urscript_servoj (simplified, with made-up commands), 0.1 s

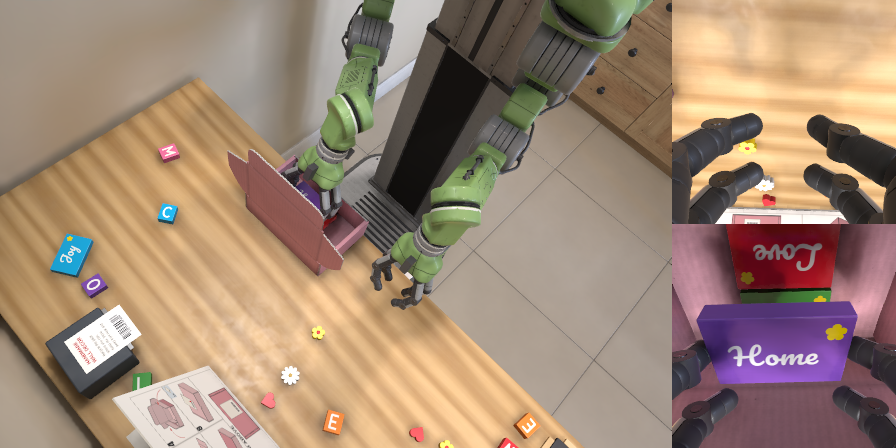R joints -33 -30 79 66 29 -119 -21, 476 -1 105, 37 0 -93, -2 100 0, 82, tips 19 -52 146, 18 46 146, -18 41 146, -18 -40 146. L joints 11 -34 84 73 51 -132 -50, 486 262 139, 31 1 -95, -2 100 0, 28, tips 18 22 147, 18 -22 146, -18 -22 146, -18 22 146. Torso joints 700. Base. Camera 918 354 1140, -40 -24 -89, -70 70 13
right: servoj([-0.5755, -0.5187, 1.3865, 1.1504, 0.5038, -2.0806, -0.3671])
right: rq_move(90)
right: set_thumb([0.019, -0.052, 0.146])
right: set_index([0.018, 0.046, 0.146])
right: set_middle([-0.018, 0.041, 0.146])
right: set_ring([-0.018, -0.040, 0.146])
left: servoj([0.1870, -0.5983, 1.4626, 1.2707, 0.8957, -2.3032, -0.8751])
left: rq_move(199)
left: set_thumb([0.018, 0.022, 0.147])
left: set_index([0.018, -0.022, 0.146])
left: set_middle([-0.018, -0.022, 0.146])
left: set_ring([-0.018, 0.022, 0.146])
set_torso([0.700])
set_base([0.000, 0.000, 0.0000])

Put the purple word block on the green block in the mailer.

right: servoj([-0.5523, -0.4515, 1.2791, 1.0955, 0.4344, -1.9354, -0.4468])
right: rq_move(120)
right: set_thumb([0.019, -0.050, 0.146])
right: set_index([0.018, 0.042, 0.146])
left: servoj([0.1868, -0.6031, 1.4620, 1.2672, 0.8842, -2.2870, -0.8867])
left: rq_move(198)
left: set_thumb([0.018, 0.022, 0.146])
left: set_middle([-0.018, -0.022, 0.147])
set_torso([0.703])
